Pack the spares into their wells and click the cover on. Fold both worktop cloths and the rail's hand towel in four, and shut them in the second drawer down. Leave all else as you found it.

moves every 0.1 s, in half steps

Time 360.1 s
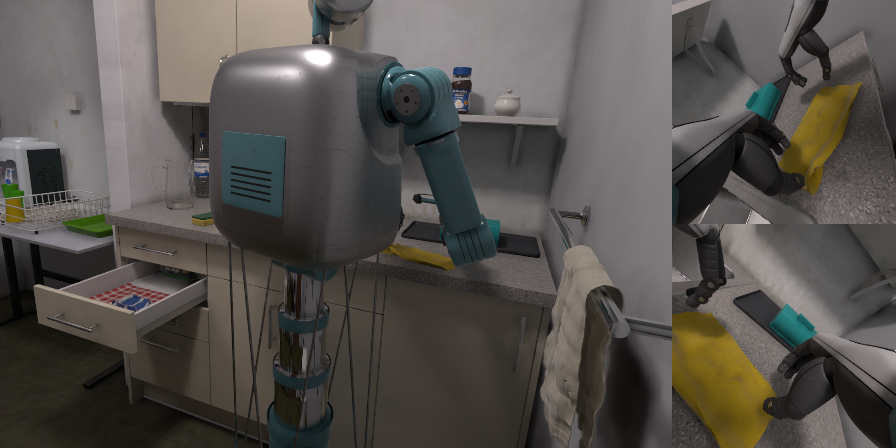C515 R584586550507599512544486589042t515518625i521575625m504575625e566560451 L542586568509599505406510467042t515482625i522425625m504425625e443546576

R501502520496494503500 L514506498499536504500
R501502520496494503500 L512504498499536504500
R501502520496492503500 L512504496499536504500
R501502520496494501500 L514504498499536504500
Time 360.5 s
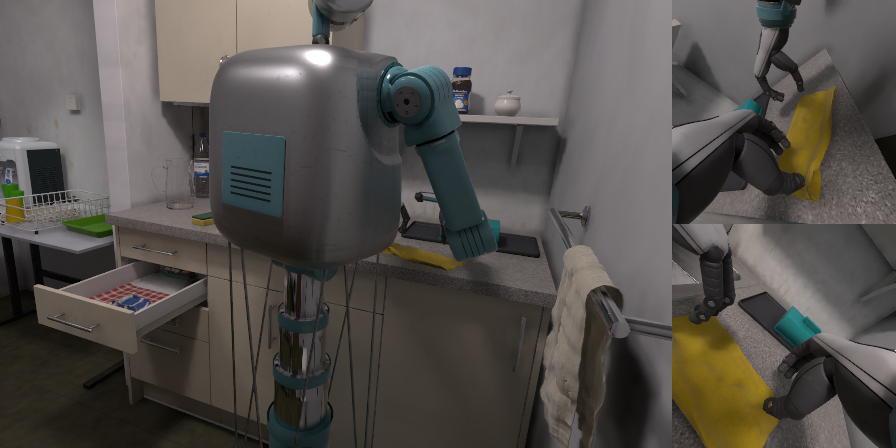C515 R584586554505599510541489591042t515518625i521575625m504575625e568559456 L544586567507600502401508490042t515482625i522425625m504425625e445540581

R501502520496494501500 L514504498499536506500
R500504526494490503500 L515502495499536504500
R500506538493484505500 L515504494499536504500
R498506541492478503500 L518504489500536502500
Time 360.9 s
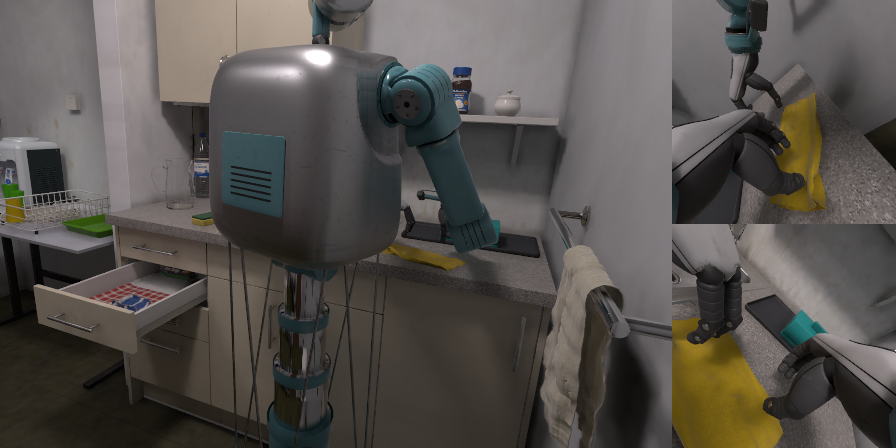C515 R584587559502600506534494594042t515518625i521575625m504575625e571557463 L547587566504600500401504517042t515482625i522425625m504425625e451535584

R497504533494472503500 L524504484500536502500
R495502521498468502500 L523506482500532502500
R494502511500466502500 L519504483500524500500
R491502506500464500500 L514502488500516500500
